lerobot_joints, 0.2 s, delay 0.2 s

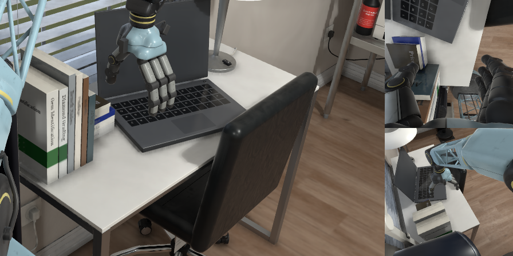R joints -40 56 -24 74 24 56 102, 794 364 201, -1 0 -100, 0 -100 0, 145, tips 0 -85 176, 30 83 178, 0 83 178, -30 83 178. Torso joints 535. Camera -202 -493 954, 70 47 -54, 62 -77 12
{"j1.pos": -39.7, "j2.pos": 55.5, "j3.pos": -23.7, "j4.pos": 73.7, "j5.pos": 24.0, "j6.pos": 55.8, "j7.pos": 101.8, "grip.pos": 95, "thumb_x.pos": 0.0, "thumb_y.pos": -85.2, "thumb_z.pos": 175.9, "index_x.pos": 30.3, "index_y.pos": 82.7, "index_z.pos": 178.1, "middle_x.pos": 0.0, "middle_y.pos": 82.7, "middle_z.pos": 178.1, "ring_x.pos": -30.3, "ring_y.pos": 82.7, "ring_z.pos": 178.1, "t1.pos": 535.0}

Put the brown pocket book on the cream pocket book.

{"done": true}
